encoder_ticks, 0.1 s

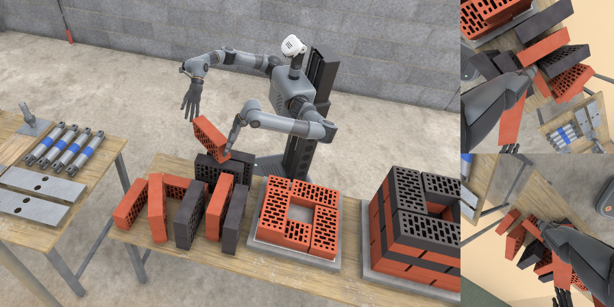R joints 98 35 -67 60 -69 59 -22, 671 151 464, 43 90 -10, -1 -10 -99, 28, tips 58 103 74, 33 142 97, 6 153 101, -22 148 92. L joints 114 110 -96 99 -72 67 -8, 580 382 458, 93 -26 -27, 23 -18 96, 28, tips 58 -103 74, 33 -143 97, 6 -153 101, -23 -150 89. Torso joints 476. Base. Camera 805 1413 1455, -20 -67 -72, -97 24 5
3162,2451,1288,2732,1263,2714,1803,28,58,103,74,33,142,97,6,153,101,-22,148,92,3342,3303,953,3172,1230,2815,1953,28,58,-103,74,33,-143,97,6,-153,101,-23,-150,89,476,0,0,2048

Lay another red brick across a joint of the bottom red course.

3154,2445,1300,2753,1278,2672,1870,28,58,103,74,33,143,96,6,153,102,-19,117,117,3344,3301,955,3183,1253,2776,2024,28,58,-103,74,33,-142,97,6,-152,101,-19,-119,117,477,-56,0,2042
